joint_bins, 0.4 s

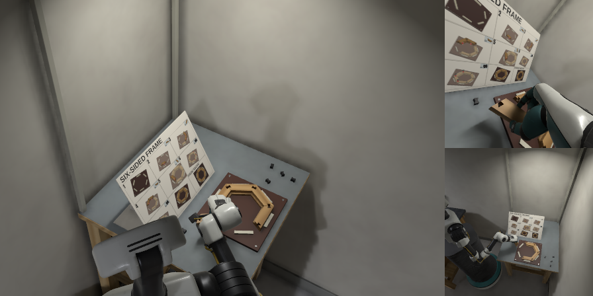R joints -1 21 121 7 -75 22, 449 -327 119, 15 -2 -99, 97 -19 15, 16, tips 15 25 124, 15 68 125, 7 45 63, -10 43 56, -22 41 51. Torso joints 462. Base. Camera -417 68 1390, 65 -30 -70, -36 -93 7

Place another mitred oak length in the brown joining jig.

147 110 108 86 116 165 4 128 128 128 128 128 128 128 128 128 128 128 128 128 128 128 128 128 128 128
